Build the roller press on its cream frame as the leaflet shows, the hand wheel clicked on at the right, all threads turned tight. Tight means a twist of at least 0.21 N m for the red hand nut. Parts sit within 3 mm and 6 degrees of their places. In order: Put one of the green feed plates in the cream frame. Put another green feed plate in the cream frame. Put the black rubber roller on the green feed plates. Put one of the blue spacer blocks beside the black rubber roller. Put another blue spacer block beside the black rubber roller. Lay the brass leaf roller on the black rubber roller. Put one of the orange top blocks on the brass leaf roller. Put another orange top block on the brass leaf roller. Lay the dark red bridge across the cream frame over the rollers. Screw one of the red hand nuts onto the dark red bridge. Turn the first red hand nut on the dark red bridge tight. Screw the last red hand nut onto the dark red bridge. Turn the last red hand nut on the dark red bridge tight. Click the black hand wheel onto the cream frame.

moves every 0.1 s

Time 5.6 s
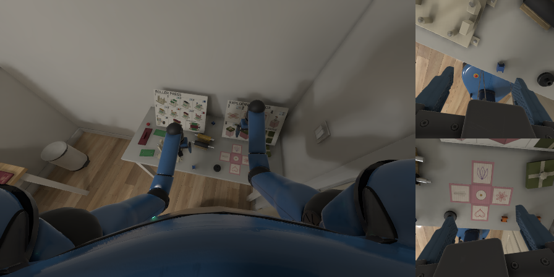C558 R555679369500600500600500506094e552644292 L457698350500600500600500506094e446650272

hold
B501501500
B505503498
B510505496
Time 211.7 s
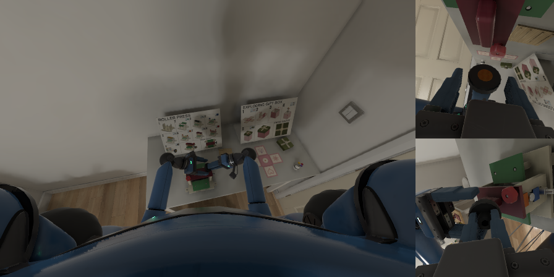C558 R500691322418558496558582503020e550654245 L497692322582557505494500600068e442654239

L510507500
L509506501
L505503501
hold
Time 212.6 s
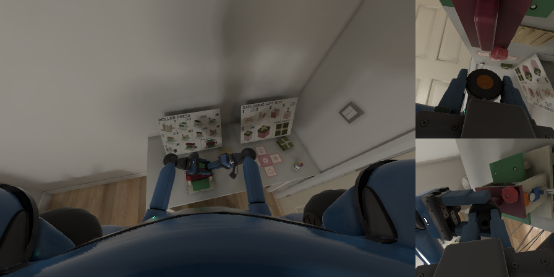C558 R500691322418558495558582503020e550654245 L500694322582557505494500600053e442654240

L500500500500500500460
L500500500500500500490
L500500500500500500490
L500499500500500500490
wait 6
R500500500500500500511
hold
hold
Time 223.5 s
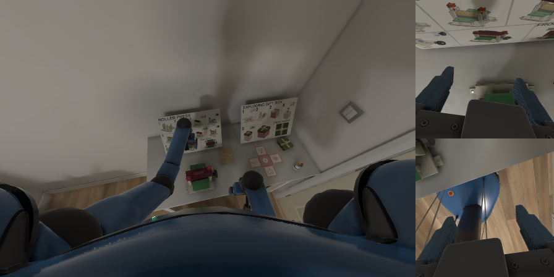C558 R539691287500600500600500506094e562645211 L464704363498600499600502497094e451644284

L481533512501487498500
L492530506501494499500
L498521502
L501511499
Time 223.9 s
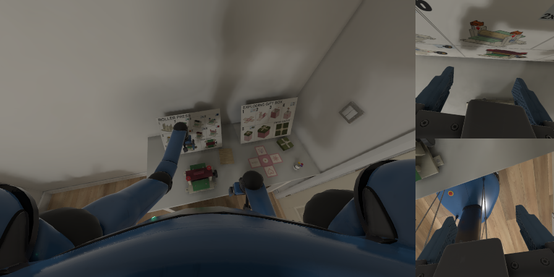C558 R539691287500600500600500506094e561645211 L460716365500600500600500506094e449643287

L501503499
hold
hold
hold
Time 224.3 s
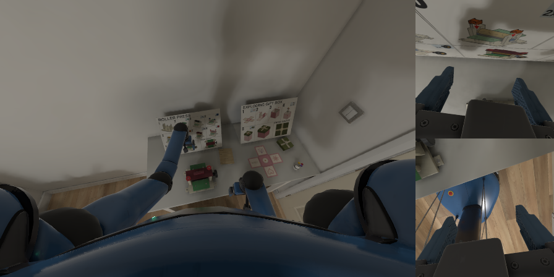C558 R539691287500600500600500506094e562645211 L460716365500600500600500506094e449643287

hold
hold
hold
hold
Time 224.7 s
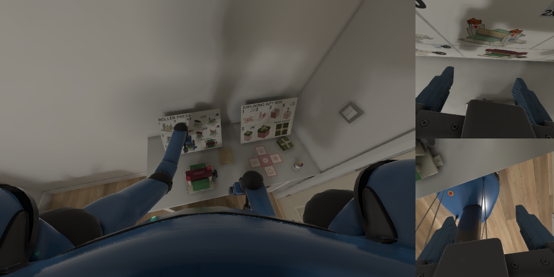C558 R539691287500600500600500506094e561645211 L460716365500600500600500506094e449643287

hold
hold
hold
hold
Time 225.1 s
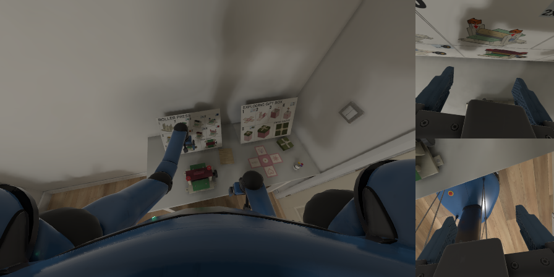C558 R539691287500600500600500506094e562645211 L460716365500600500600500506094e449643287

done
